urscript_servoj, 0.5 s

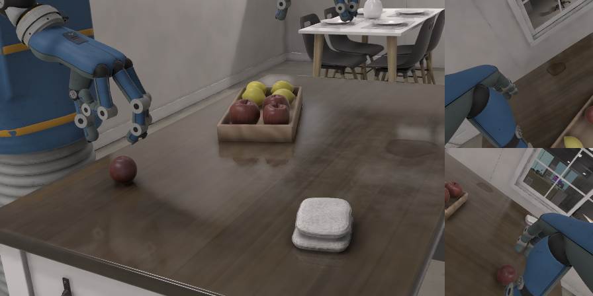R joints 146 13 -7 125 -18 24 0, 650 -345 111, 12 1 -99, 99 8 12, 84, tips 27 18 198, 42 127 200, 11 128 200, -18 64 107. L joints 134 34 39 91 97 43 -129, 815 294 259, 0 -1 -100, -100 0 0, 154, tips 26 17 196, 37 -167 198, 7 -168 200, -22 -169 194. Torso joints 330. Camera 1364 -1111 429, -49 80 -34, 86 50 -6
servoj([2.5417, 0.2212, -0.1171, 2.1792, -0.3220, 0.4156, -0.0062]) # right
rq_move(115) # right
set_thumb([0.027, 0.018, 0.198]) # right
set_index([0.042, 0.127, 0.200]) # right
set_middle([0.011, 0.128, 0.200]) # right
set_ring([-0.018, 0.064, 0.107]) # right
servoj([2.3334, 0.5970, 0.6870, 1.5823, 1.6949, 0.7431, -2.2531]) # left
rq_move(0) # left
set_thumb([0.026, 0.017, 0.196]) # left
set_index([0.037, -0.167, 0.198]) # left
set_middle([0.007, -0.168, 0.200]) # left
set_ring([-0.022, -0.169, 0.194]) # left
set_torso([0.330])

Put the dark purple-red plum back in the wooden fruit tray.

servoj([2.5237, 0.2211, -0.1179, 2.1778, -0.3203, 0.4399, -0.0096]) # right
rq_move(131) # right
set_thumb([0.027, 0.023, 0.198]) # right
set_middle([0.012, 0.127, 0.200]) # right
set_ring([-0.018, 0.065, 0.107]) # right
servoj([2.3354, 0.6391, 0.6804, 1.5702, 1.7038, 0.7533, -2.3108]) # left
